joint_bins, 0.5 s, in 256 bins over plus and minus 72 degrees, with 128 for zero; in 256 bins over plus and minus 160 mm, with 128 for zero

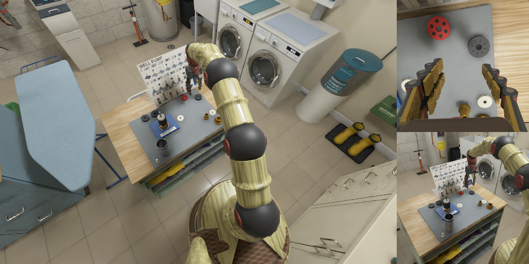R joints -4 52 14 51 0 62 -14, 819 58 938, -1 0 -100, 31 -95 0, 65. Torso joints 258. Camera 47 180 1732, 48 -9 -87, -19 -98 0

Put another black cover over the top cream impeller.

132 143 126 117 128 127 114 125 128
